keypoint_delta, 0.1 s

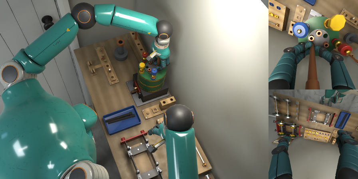R 124 873 273, 1 100 0, -61 1 80, 126, tips 0 -75 146, 12 74 147, -12 74 147. L 127 1051 715, -1 100 1, -70 -1 72, 6, tips 0 12 145, 12 -11 146, -12 -12 147. Base. Camera 1277, 2 87 48, 100 -2 0

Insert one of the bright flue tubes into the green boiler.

R501500500i500500500m500500500 L501487500489501509507501491t500507500i500493500m500494500 B500500500
